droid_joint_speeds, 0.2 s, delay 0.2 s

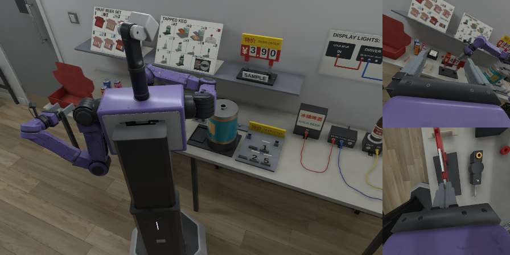R joints 70 13 102 85 43 90 -26, 515 83 980, 12 32 -94, 93 -37 0, 5. L joints -8 -4 -90 138 62 133 -83, 245 428 1155, 90 -43 -7, -40 -89 20, 94. Torso joints 832. Base. Camera -895 -188 1977, 75 0 -66, -4 -100 -4

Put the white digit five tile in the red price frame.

[0.08, 0.04, 0.03, 0.08, 0.04, 0.09, 0.00, 0.79, 0.00, 0.00, 0.00, 0.00, 0.00, 0.00, 0.00, 0.00, 0.000, 0.000, 0.000, 0.00]
